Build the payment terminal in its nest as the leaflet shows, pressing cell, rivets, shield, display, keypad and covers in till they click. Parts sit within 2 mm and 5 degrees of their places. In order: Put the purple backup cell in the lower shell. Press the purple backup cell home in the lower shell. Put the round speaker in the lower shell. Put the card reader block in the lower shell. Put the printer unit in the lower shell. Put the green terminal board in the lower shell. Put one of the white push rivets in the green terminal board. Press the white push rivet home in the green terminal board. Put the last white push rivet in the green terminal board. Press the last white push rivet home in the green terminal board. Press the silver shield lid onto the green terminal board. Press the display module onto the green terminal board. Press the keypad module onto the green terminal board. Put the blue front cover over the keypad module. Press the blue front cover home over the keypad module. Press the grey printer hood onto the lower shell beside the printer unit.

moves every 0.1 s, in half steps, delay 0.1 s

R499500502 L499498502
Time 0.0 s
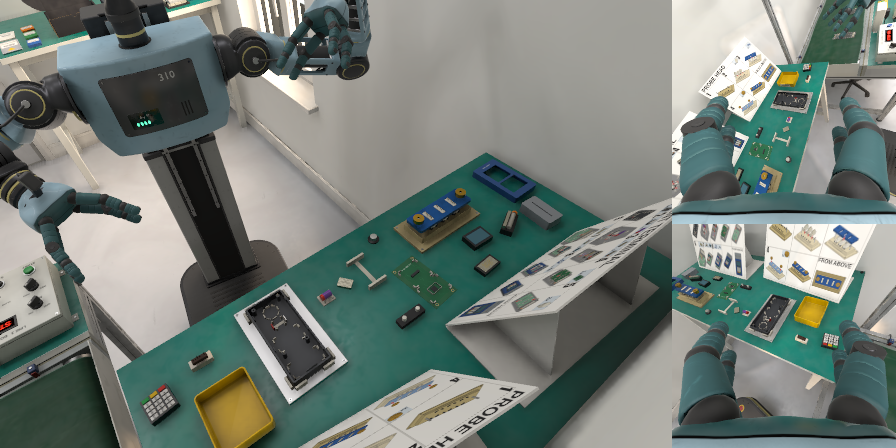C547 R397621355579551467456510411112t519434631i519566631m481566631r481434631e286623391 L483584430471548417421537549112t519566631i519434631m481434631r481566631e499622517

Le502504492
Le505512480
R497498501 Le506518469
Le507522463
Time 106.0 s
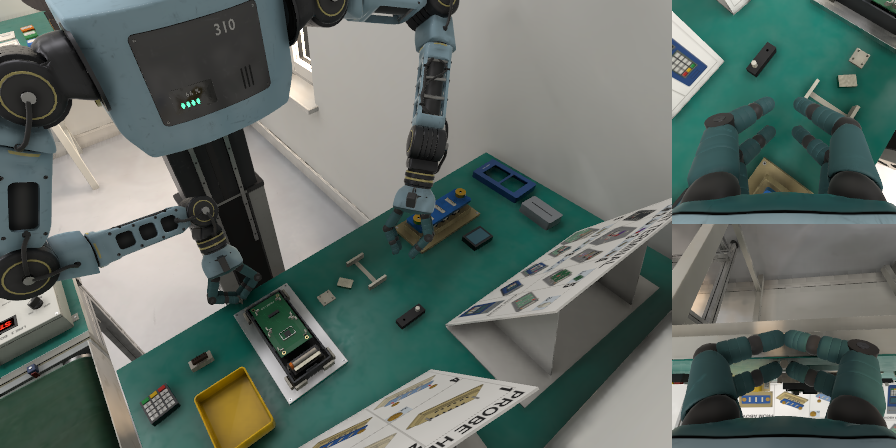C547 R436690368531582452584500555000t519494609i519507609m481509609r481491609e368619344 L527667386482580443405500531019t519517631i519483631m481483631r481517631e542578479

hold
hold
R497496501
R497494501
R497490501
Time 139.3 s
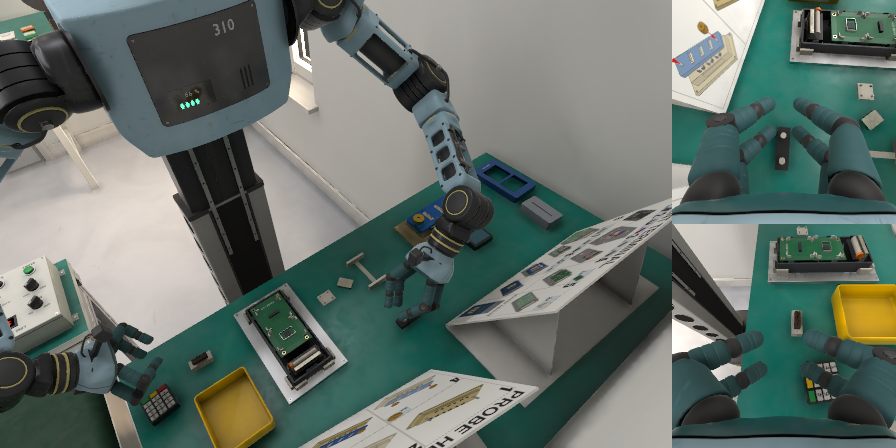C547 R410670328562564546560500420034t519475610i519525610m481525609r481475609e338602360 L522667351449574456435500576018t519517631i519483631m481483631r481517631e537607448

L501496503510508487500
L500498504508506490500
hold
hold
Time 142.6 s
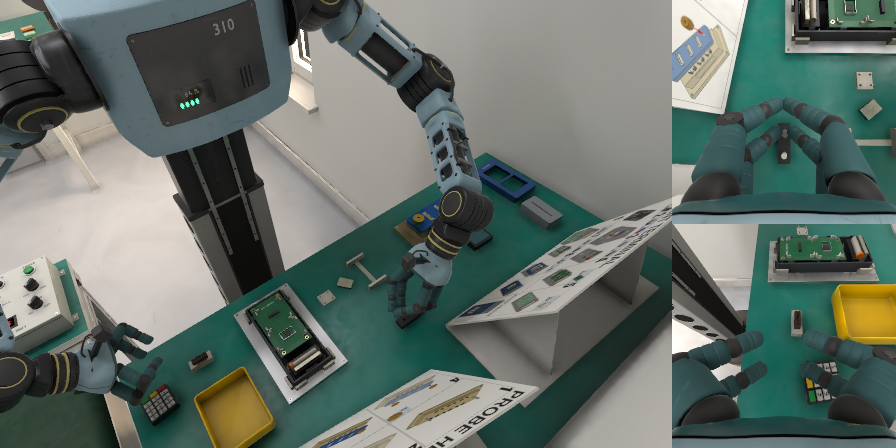C547 R410670328562564546560500420034t519475610i519525610m481525609r481475609e338602360 L522667351453580464440500580000t519505631i519492630m481491631r481511631e538605445

L484498505500504500500
L465498506500508500500t500498499
L437498506500512500500
L413498509500516500500
L389498509500522500500i500503499
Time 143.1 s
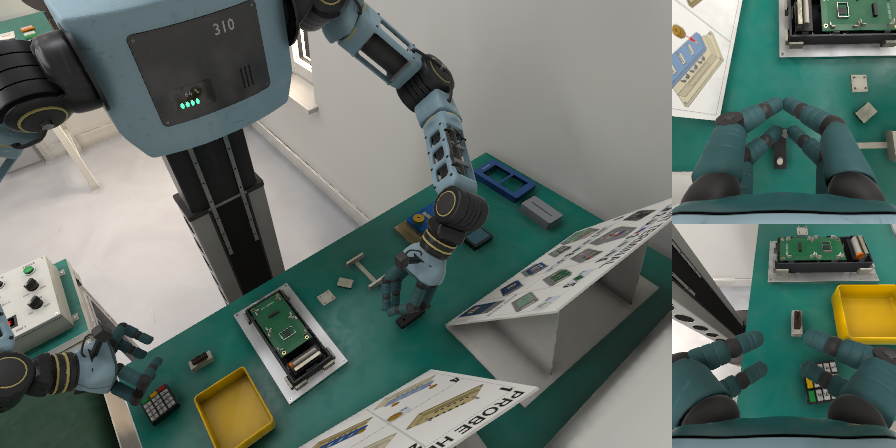C547 R410670328562564546560500420034t519475610i519525610m481525609r481475609e338602360 L518667351452580465442500582000t519505631i519492630m481491631r481511631e538606445

L372496511499526502500
L362496513499528502500
L358496512499528502500
L358496512500528500500
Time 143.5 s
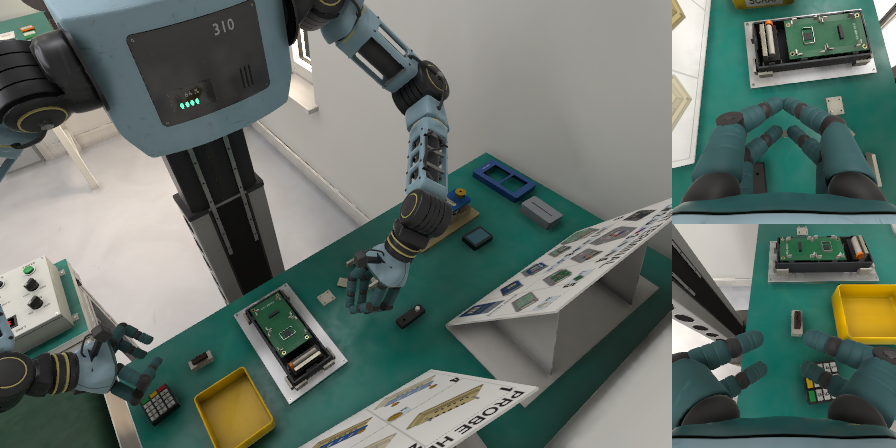C547 R410670328562564546560500420034t519475610i519525610m481525609r481475609e338602360 L499667352448580472453500588000t519505631i519492631m481491631r481511631e535608443

L355494513500528500500
L355494513500528500500
L357494514499528502500
L358494512499528502500
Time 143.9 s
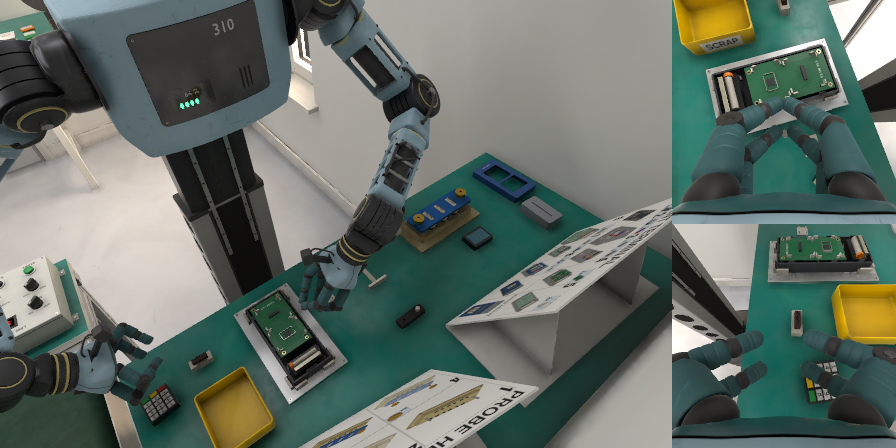C547 R410670328562564546560500420034t519475610i519525610m481525609r481475609e338602360 L477666354444580480466500594000t519505631i519492631m481491631r481511631e530613438

L362496513501526503500
L374500512500524500500
L391506510500522500500e457516451
L422514509500516500500
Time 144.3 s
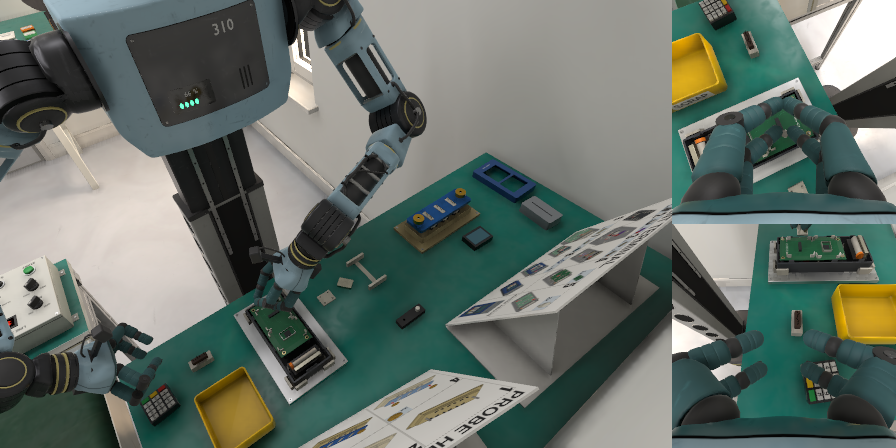C547 R410670328562564546560500420034t519475610i519525610m481525609r481475609e338602360 L455666356441580488480500598000t519505631i519492631m481491631r481511631e523617430

L453522506
L478520506
hold
hold
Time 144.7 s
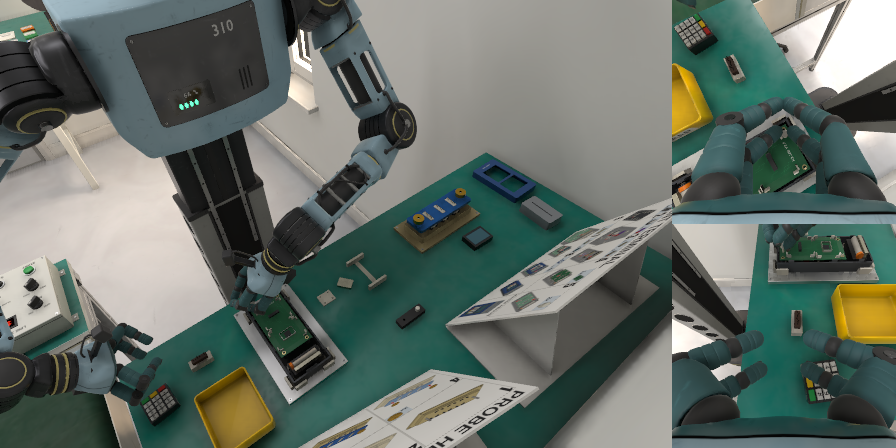C547 R410670328562564546560500420034t519475610i519525610m481525609r481475609e338602360 L445669356441580493487500599000t519505631i519492631m481491631r481511631e518619425

hold
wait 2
L500500500
L499500497
L499502497
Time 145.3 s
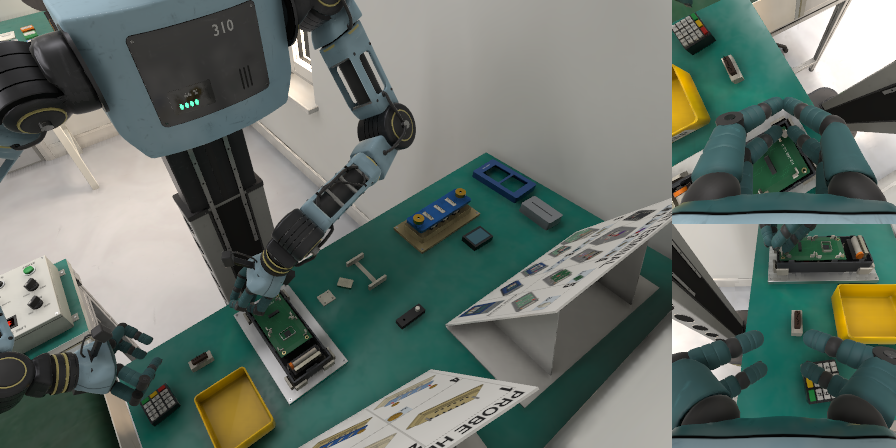C547 R410670328562564546560500420034t519475610i519525610m481525609r481475609e338602360 L444670356441580493487500599000t519505631i519492631m481491631r481511631e518619425

L499502497
hold
hold
hold
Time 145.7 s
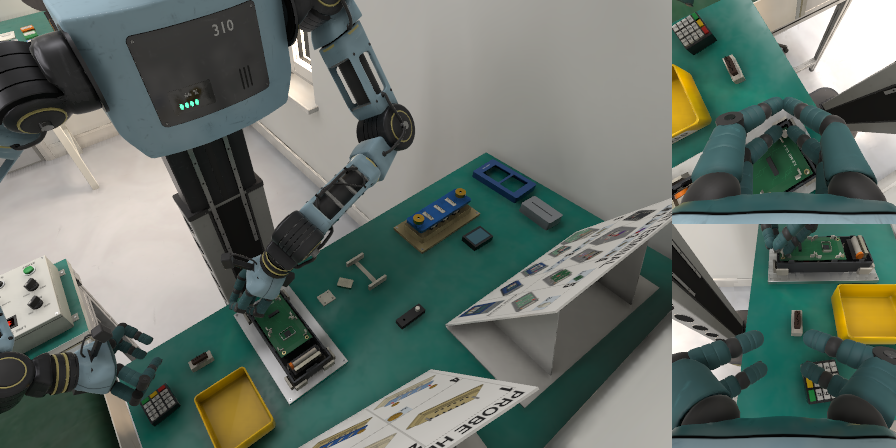C547 R410670328562564546560500420034t519475610i519525610m481525609r481475609e338602360 L444670356441580493487500599000t519505631i519492631m481491631r481511631e517619424

hold
L500500504
L500502504
L500504504
L498508503
L499508502
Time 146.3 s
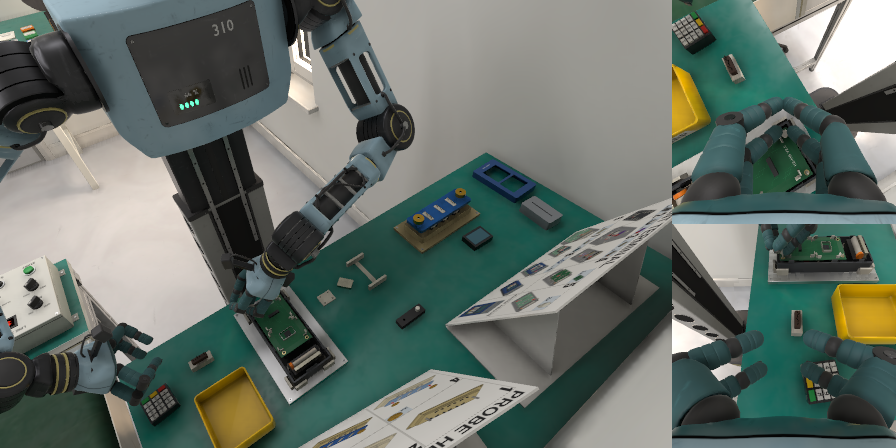C547 R410670328562564546560500420034t519475610i519525610m481525609r481475609e338602360 L444671356441580493487500599000t519505631i519492631m481491631r481511631e517619424

L499508502
L501506503
hold
hold
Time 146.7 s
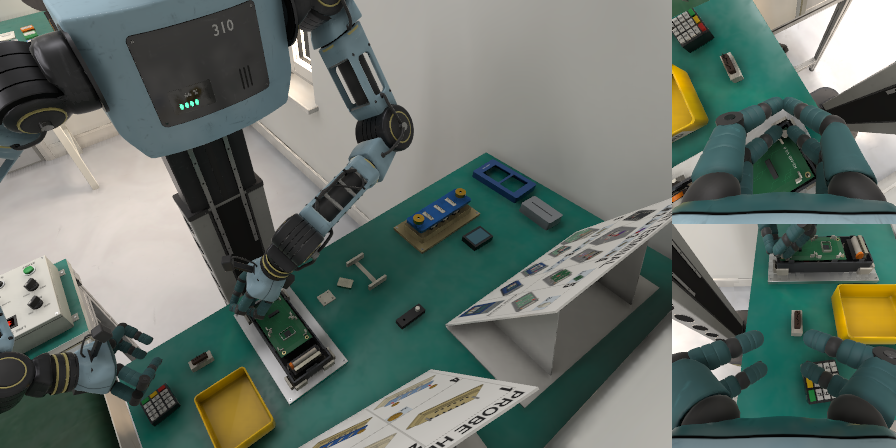C547 R410670328562564546560500420034t519475610i519525610m481525609r481475609e338602360 L444672356441580493487500599000t519505631i519492631m481491631r481511631e517619424

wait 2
Lt500500499i500502499m500506498r500494498
Lt500504500i500498500m500501499r500498499
Lt500510500i500493500m500495499r500503499
Lt500510501i500492501m500493500r500505500
Lm500493500r500505500
